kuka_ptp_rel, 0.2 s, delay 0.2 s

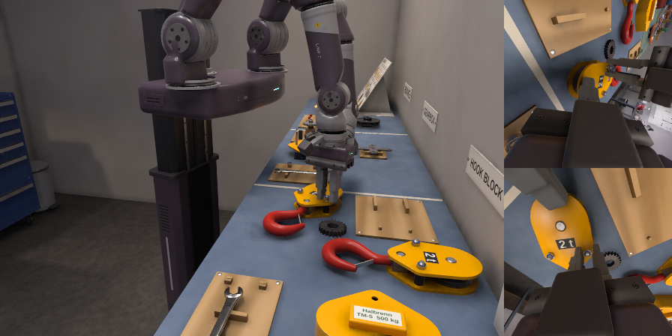R joints -10 28 53 86 -1 13 -73, 389 -133 951, 0 0 -100, 100 -10 0, 20. L joints -11 25 84 62 106 48 -97, 372 -37 953, 15 -76 -63, -19 -65 74, 0. Torso joints 874. Base. Camera 636 -892 1301, -48 81 -34, 86 50 -2

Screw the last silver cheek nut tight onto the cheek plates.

R: PTP_REL {A1 0.13, A2 0.38, A3 -0.65, A4 0.29, A5 0.33, A6 -0.01, A7 -23.53}
L: GRIP(0.1)
